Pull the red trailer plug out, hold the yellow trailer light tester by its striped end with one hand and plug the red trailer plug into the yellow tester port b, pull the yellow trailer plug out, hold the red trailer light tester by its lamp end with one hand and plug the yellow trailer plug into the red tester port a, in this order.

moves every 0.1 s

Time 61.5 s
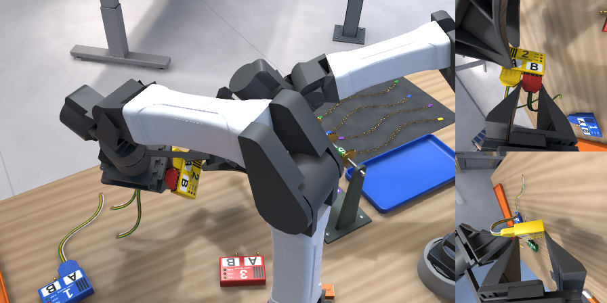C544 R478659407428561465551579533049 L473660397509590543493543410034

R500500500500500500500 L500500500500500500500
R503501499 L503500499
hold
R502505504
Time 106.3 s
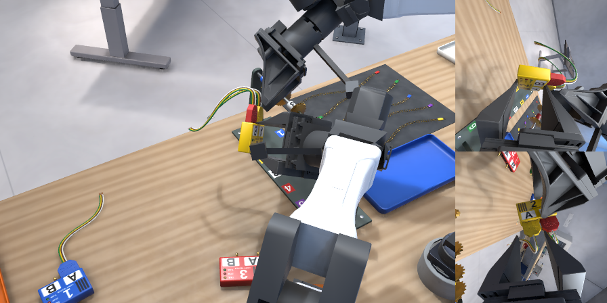C544 R513636416429553454488426434048 L505643400442552562516432572049

hold
hold
hold
L496494498
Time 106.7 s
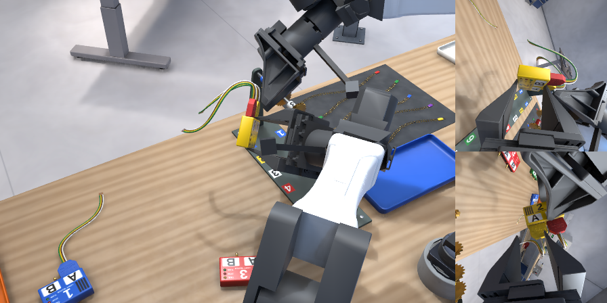C544 R513636416429553454488426434048 L504640401435545561520433571049

hold
hold
hold
hold
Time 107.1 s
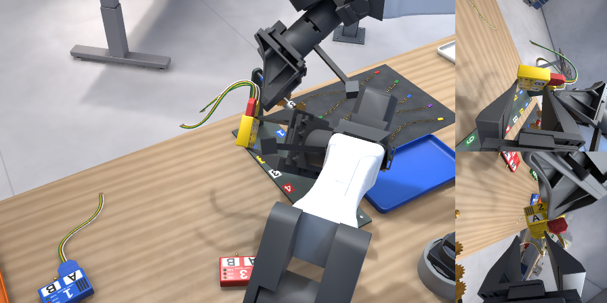C544 R513636416429553454488426434048 L504639400435545561521433571049

hold
hold
hold
hold
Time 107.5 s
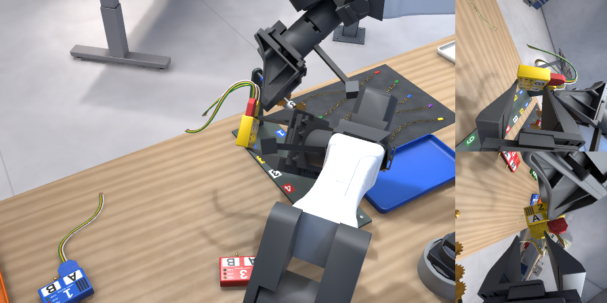C544 R513636416429553454488426434048 L504639400435545561521433571049

hold
hold
hold
R497502497504498500500
R496496499509499500500
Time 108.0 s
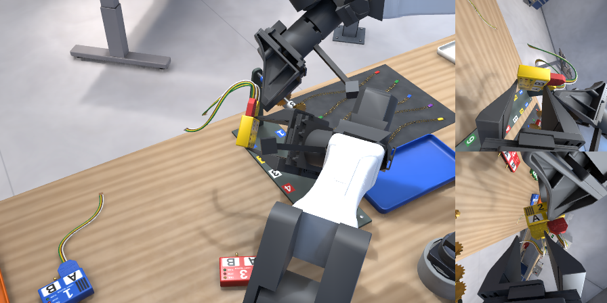C544 R513636416429553454488426433048 L504639400435545561521433571049

R494493499512499500500
R491492498513500500500
R491499497509501498500
R491510496505502495500
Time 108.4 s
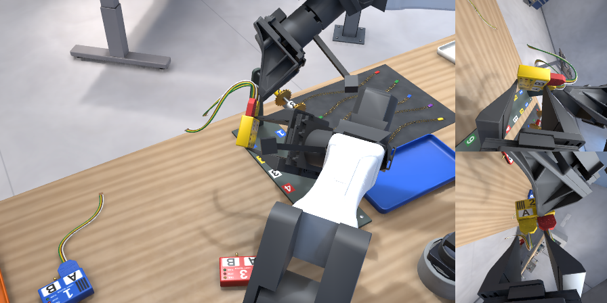C544 R511630416426553458492432427048 L504639400435545561521433571049

R493518498502503493500
hold
hold
hold
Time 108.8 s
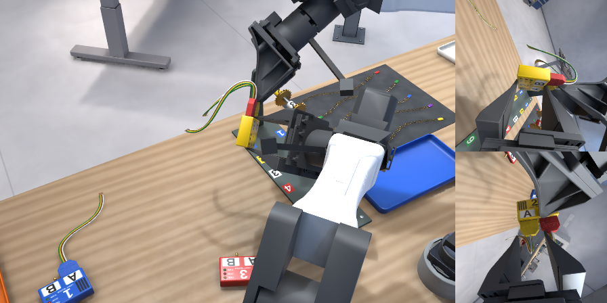C544 R510632415427556460489433426048 L504639400435545561521433571049

hold
R499505495501497499500 L498495498501498506500
R500504493501494500500 L499492497502498508500
R501503492501492501500 L500490496502497509500
R501503491501492501500 L500488496502497509500
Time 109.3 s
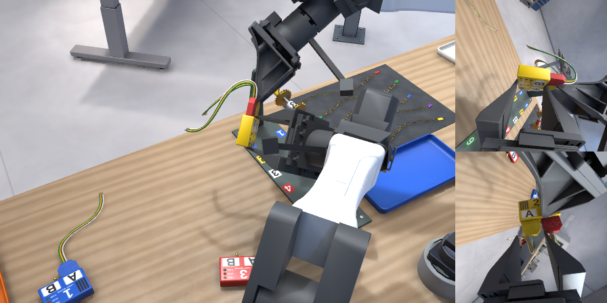C544 R510632415427556460490434425048 L504639400434543562522433571049

R501504491501492501500 L499488495502496509500
R501506491501492501500 L499489495502496509500
R501506492 L498490495
hold
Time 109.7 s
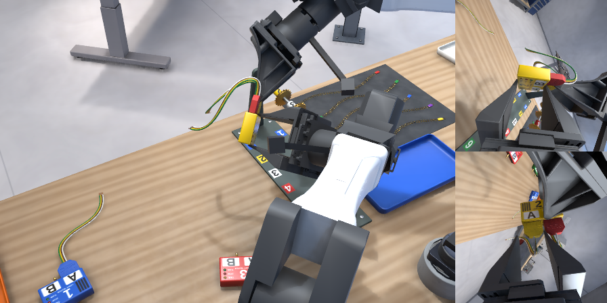C544 R510632415428555458495435424048 L504637400432539562525433570049

hold
hold
L498494496
hold
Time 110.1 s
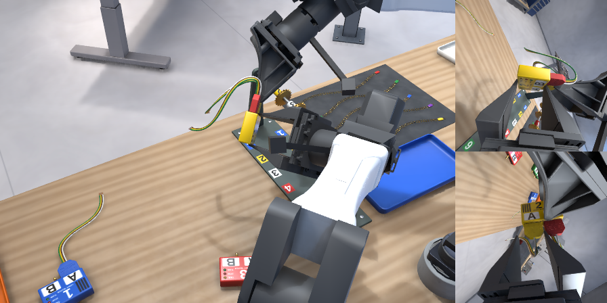C544 R510632414428554457497435424048 L504636400431538562526433570049

hold
R498509495502499498500 L497494496503496503500
R497510495504500498500 L497494495504495502500
R496512493505501497500 L496494495506494501500
R496513493506501497500
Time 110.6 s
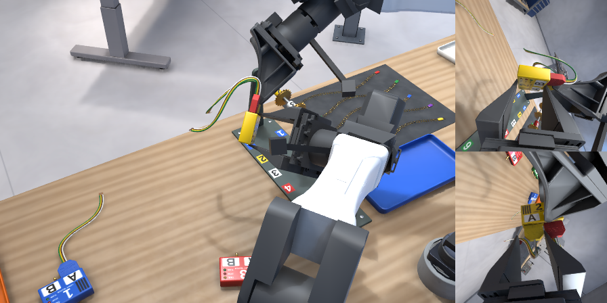C544 R510632413428555457497436423048 L504636400431538562524432569049

R497514493 L497495495505495501500
R498514495503500496500
hold
R499513497
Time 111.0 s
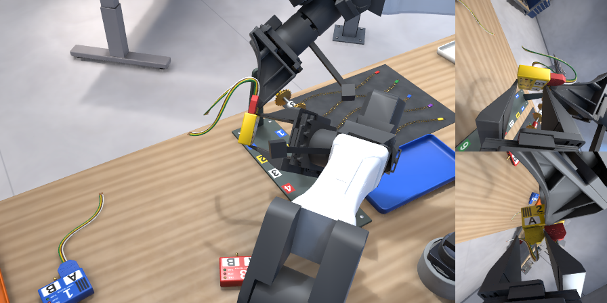C544 R510632412428556459496438422048 L504636399430537561522430568049

hold
L498495497
hold
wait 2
R499512498502500496460
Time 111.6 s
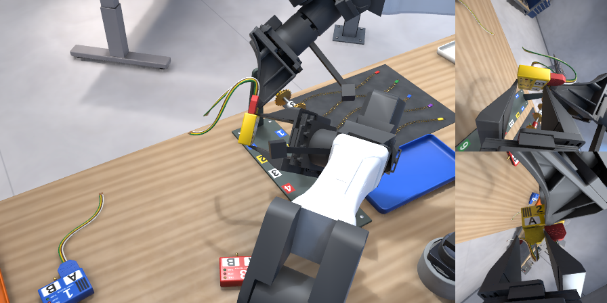C544 R510632412428556459496438422047 L504636399430537561522430568049

R499512498502500496460
R499514500502501496463
hold
R499514501
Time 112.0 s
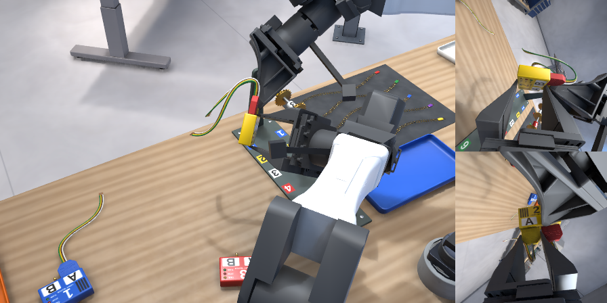C544 R510632411428556458497438422034 L504637399431538562522430568049

hold
hold
hold
hold
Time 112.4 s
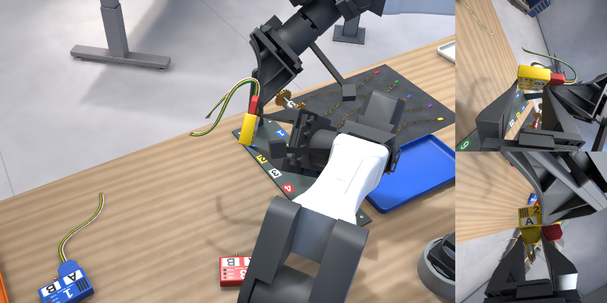C544 R510632411428556458497438422034 L504637399431538561522430568049

hold
hold
hold
R494510497501501496500 L492495495502498502500
R490507493500502497500 L488496493501499502500
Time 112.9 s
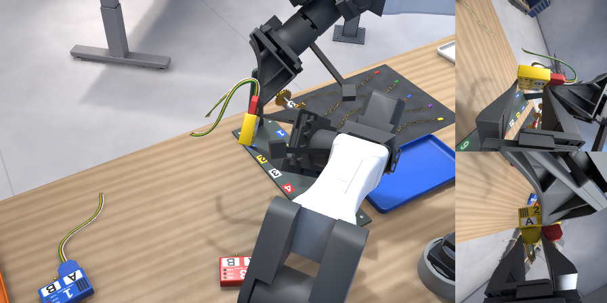C544 R510632411428556458497438422034 L504637399430538561521430568049

R487507491 L484495491502500502500
R485508490 L485495491
R489508493 L488494494
hold
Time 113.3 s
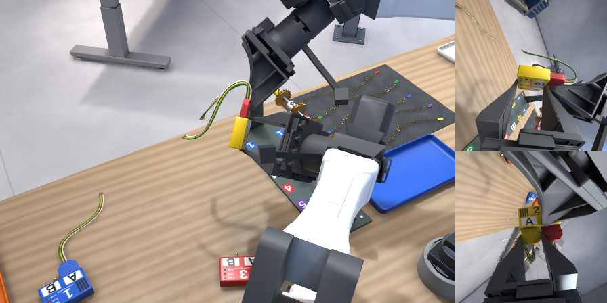C544 R506631409428555458498438422034 L500637396430538561522430568049

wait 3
R493486513501503505500 L494509490493498503500
R487460528504504516500 L489522479484496505500
R482427544506508528500 L484538462471494507500
R480394555509511540500 L479554447458492508500
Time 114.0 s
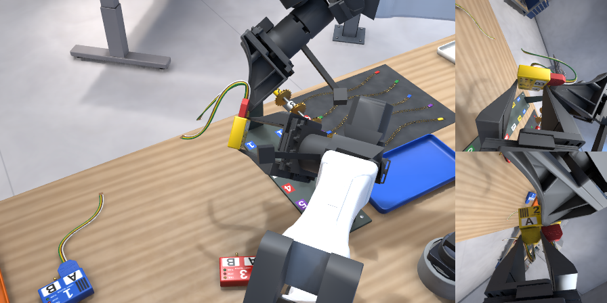C544 R505631410427554459498438422034 L499635396429535561523430567049

R480373564511514546500 L477563437449491509500
R482357571512516551500 L476570431443491509500
R483356571 L478574432
R485363568512514548500 L480573437446495507500
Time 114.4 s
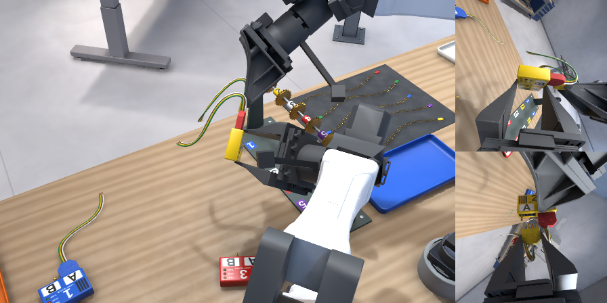C544 R502624416420547463501439421034 L495642388423541549521445581049

R492394553509510535500 L489556457462499503500
R511462508504499508500 L500510490496502498500
R516527471498490484500 L507482515520504495500
R517568463495487470500 L510469526532505493500
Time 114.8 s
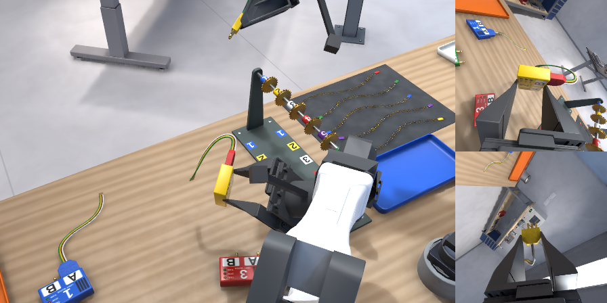C544 R502604425410532470508444417034 L494652382425551542523461589049

R519579463494487466500 L511463531536504493500
R519573468494489469500 L511461530533504496500
R518554475495491476500 L508466524525503499500
hold
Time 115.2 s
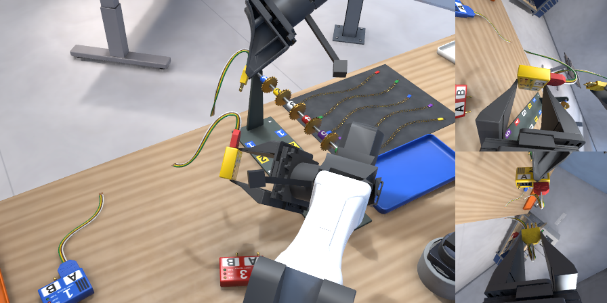C544 R506622418424552461499440420034 L497646389431545557523439576049

hold
hold
hold
hold
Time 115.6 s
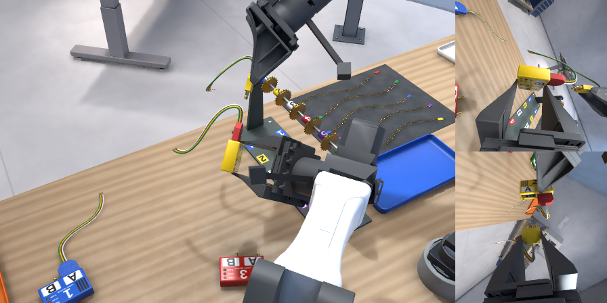C544 R508624417427555460498439421034 L498644390431542559523436573049

hold
hold
hold
hold
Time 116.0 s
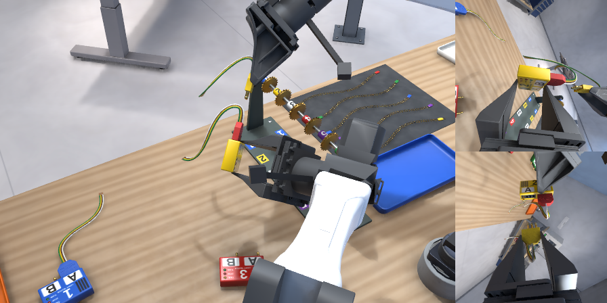C544 R508624417427555460498439421034 L498644390431542559524436573049

hold
hold
hold
hold
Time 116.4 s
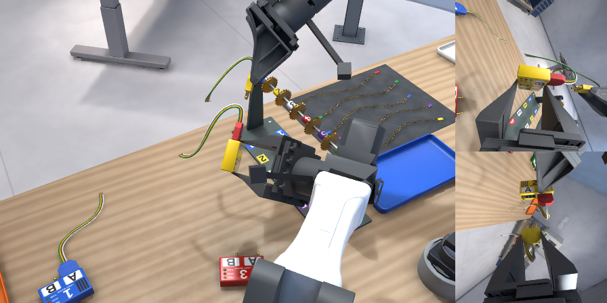C544 R508624417427555460498439421034 L498644390431542559524436573049

hold
hold
hold
hold
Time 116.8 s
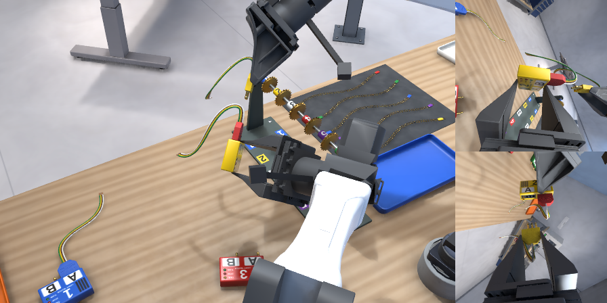C544 R508624417427555460498439421034 L498644390431542559524436573049

hold
hold
hold
hold
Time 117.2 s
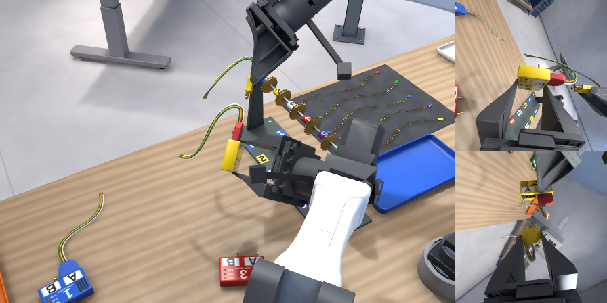C544 R508624417427555460498439421034 L498644390431542559524436573049

hold
hold
hold
hold
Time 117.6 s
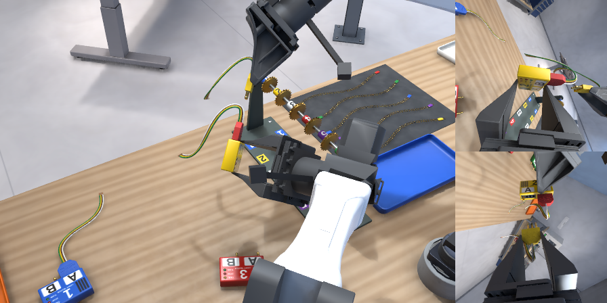C544 R508624417427555460498439421034 L498644390431542559524436573049

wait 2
R501492497493502500500 L495498502502498493500
R502481501488508501500 L492509503498497483500
R501480504479514499500 L487519505495496471500
R500483507473519497500 L487525507493496462500
